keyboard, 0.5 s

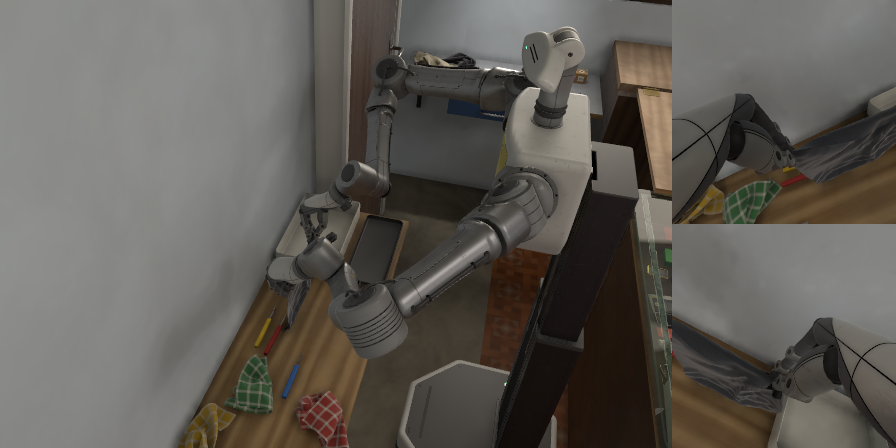R -55 1145 1251, -7 98 -16, -96 -2 28, 0, tips 18 45 134, 26 55 136, 4 48 133, -11 50 131. L -111 1144 1064, 5 97 24, 96 2 -28, 0, tips 17 -44 135, 22 -57 136, 8 -51 136, -11 -51 132. Base. Camera 1371, 1 66 75, 100 -1 0

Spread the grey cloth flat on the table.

R> d36 f43 s10 i2 j5 L> d37 f43 s11 i2 j5
